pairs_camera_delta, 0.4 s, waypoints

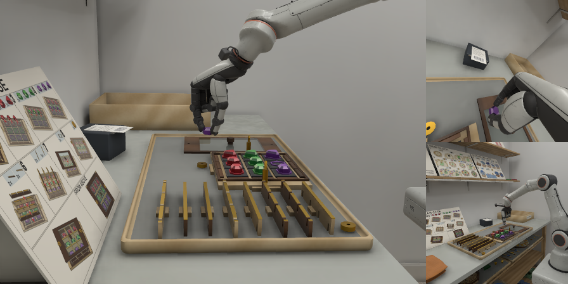R -14 -43 1218, -6 97 25, -75 -21 63, 11, tips 21 43 177, 22 88 178, 9 63 94, -14 59 84, -31 58 76. Base. Camera 332, 2 -97 -23

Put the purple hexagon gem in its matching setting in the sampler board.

position x=+80 y=+20 z=-74 rotation rx=-0.5 ry=+6.7 rz=+0.6 grip=-11 thumb thumb_x=-1 thumb_y=+6 thumb_z=-2 index index_x=+1 index_y=-5 index_z=-1 middle middle_x=+0 middle_y=+0 middle_z=+0 ring ring_x=+0 ring_y=+0 ring_z=+0 little little_x=+1 little_y=-1 little_z=+0 | base forward=+0 left=+0 turn_left=+0.0
